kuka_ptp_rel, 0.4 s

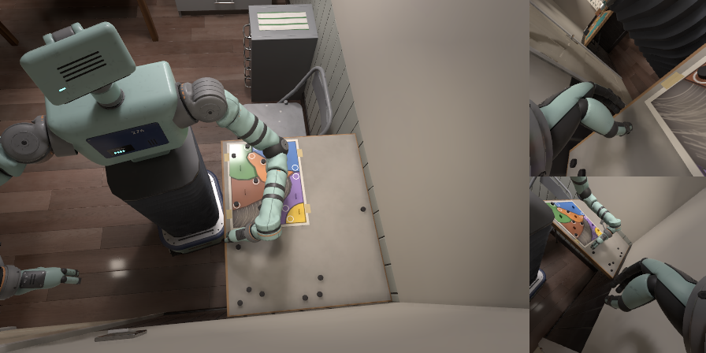R joints 65 77 -34 113 141 -90 6, 403 -198 359, 0 1 -100, 27 96 1, 15, tips 13 25 105, 18 53 105, 3 54 105. L joints 19 42 -18 102 114 -105 -32, 377 215 50, -1 -2 -100, 11 99 -2, 26, tips 13 -20 105, 20 -59 105, 6 -59 105. Torso joints 329. Base. Camera 572 207 1137, -33 15 -93, 30 95 4

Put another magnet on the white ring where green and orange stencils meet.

R: PTP_REL {A1 0.03, A2 -0.03, A3 -0.02, A4 -0.06, A5 0.02, A6 -0.04, A7 -0.01}
R: GRIP(15.3)
L: PTP_REL {A1 3.25, A2 -2.24, A3 -0.97, A4 -5.72, A5 -0.97, A6 -0.09, A7 -2.31}
L: GRIP(27.7)
L: SET_thumb({thumb_x 0.1, thumb_y 3.4, thumb_z 0.1})
L: SET_middle({middle_x 0.0, middle_y -1.4, middle_z 0.3})
